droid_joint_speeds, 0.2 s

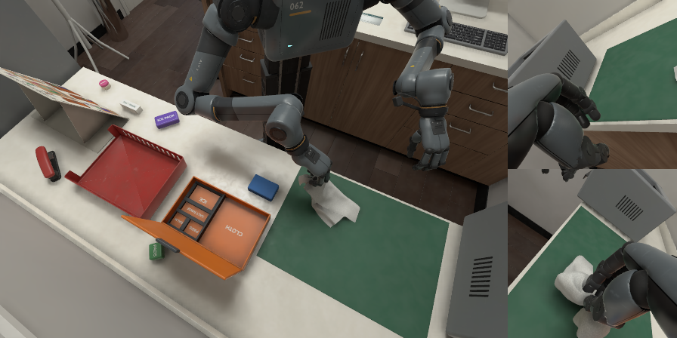R joints 13 42 -33 132 39 -73 12, 467 -85 129, 1 2 -100, 70 71 2, 0, tips 17 45 121, 25 60 125, 6 59 124, -13 54 121. L joints -4 55 -24 134 14 -61 48, 498 227 129, 18 -3 -98, -98 10 -18, 32, tips 17 -23 123, 26 -71 125, 6 -71 124, -15 -71 121. Torso joints 798. Base. Camera 747 -298 800, -45 5 -89, 22 97 -5

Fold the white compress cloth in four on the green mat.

[0.31, 0.06, 0.29, 0.02, 0.45, -0.23, -0.05, 1.00, 0.000, 0.000, 0.000, 0.000, 0.000, 0.000, 0.000, 0.000, 0.000, 0.000, 0.000, 0.000, -0.01, 0.00, 0.01, 0.01, 0.00, 0.00, 0.00, 0.67, 0.000, 0.000, 0.000, 0.000, 0.000, 0.000, 0.000, 0.000, 0.000, 0.000, 0.000, 0.000, 0.000, 0.000, 0.000, 0.00]
